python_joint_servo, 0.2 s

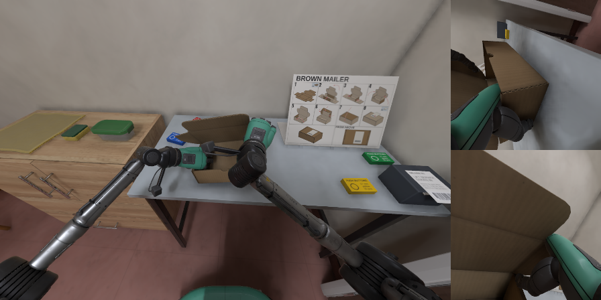R joints 35 19 -48 121 -40 -88 65, 551 -95 159, 66 -16 -73, 66 -32 67, 27, tips 15 26 124, 21 67 125, 4 67 125, -13 68 122, -27 71 109. L joints 30 35 -29 104 66 -53 -84, 555 88 19, 67 -13 -73, 14 99 -4, 4, tips 13 -36 123, 19 -55 124, 5 -54 122, -12 -55 120, -27 -61 109. Torso joints 214. Base. Head 0 34. Camera 155 -1 468, 73 0 -69, 0 -100 0
right.servo_j([0.611, 0.337, -0.829, 2.112, -0.694, -1.539, 1.136])
right.gripper.move(0.027)
right.move_thumb(0.015, 0.026, 0.124)
right.move_index(0.021, 0.067, 0.125)
right.move_middle(0.004, 0.067, 0.125)
right.move_ring(-0.013, 0.068, 0.122)
right.move_little(-0.027, 0.071, 0.109)
left.servo_j([0.532, 0.609, -0.514, 1.822, 1.154, -0.924, -1.471])
left.gripper.move(0.004)
left.move_thumb(0.013, -0.036, 0.123)
left.move_index(0.019, -0.055, 0.124)
left.move_middle(0.005, -0.054, 0.122)
left.move_ring(-0.012, -0.055, 0.120)
left.move_little(-0.027, -0.061, 0.109)
torso.move(0.214)
base.move(0.000, 0.000, 0.000)
head.move(-0.002, 0.601)

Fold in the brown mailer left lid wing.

right.servo_j([0.615, 0.363, -0.810, 2.112, -0.666, -1.530, 1.103])
right.gripper.move(0.031)
right.move_thumb(0.015, 0.023, 0.124)
right.move_index(0.021, 0.071, 0.125)
right.move_middle(0.004, 0.071, 0.125)
right.move_ring(-0.013, 0.071, 0.122)
right.move_little(-0.027, 0.073, 0.109)
left.servo_j([0.536, 0.601, -0.518, 1.800, 1.170, -0.922, -1.495])
left.gripper.move(0.000)
left.move_thumb(0.020, -0.070, 0.106)
left.move_index(0.020, -0.040, 0.117)
left.move_middle(0.005, -0.050, 0.121)
